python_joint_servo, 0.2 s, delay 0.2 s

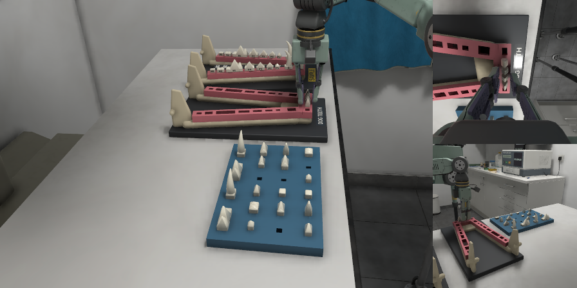R joints 74 97 -76 137 -75 95 -24, 543 -27 81, 0 0 -100, -100 4 0, 22. Torso joints 618. Camera 599 960 538, 16 -84 -52, -99 -15 -7
arm.servo_j([1.295, 1.690, -1.319, 2.384, -1.303, 1.656, -0.411])
arm.gripper.move(0.022)
torso.move(0.618)

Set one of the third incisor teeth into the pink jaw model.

arm.servo_j([1.150, 1.784, -1.227, 2.298, -1.179, 1.679, -0.321])
